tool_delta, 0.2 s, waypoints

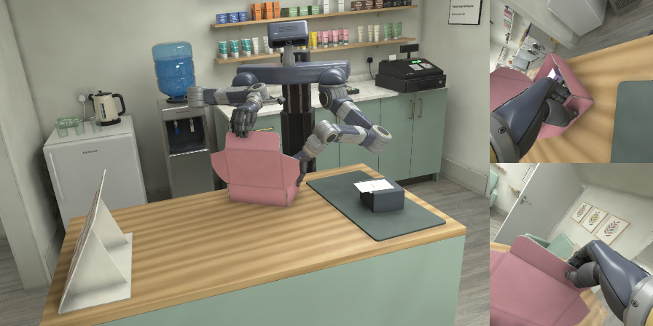R -34 421 1393, -22 81 -54, -30 -58 -76, 0, tips 15 41 124, 21 52 125, 3 52 125, -12 53 123, -29 55 111. L 141 649 1448, -12 97 -21, 87 0 -49, 3, tips 16 -37 124, 22 -56 125, 3 -54 125, -13 -52 122, -27 -52 110. Base. Camera 1555, -3 35 93, 100 8 0

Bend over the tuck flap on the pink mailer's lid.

R499496512482499502500t506538477i498481490m502488494r500493497l502492497 L500500500500500500497t505461478i497522489m501510494r502509495l500500500 B500500500
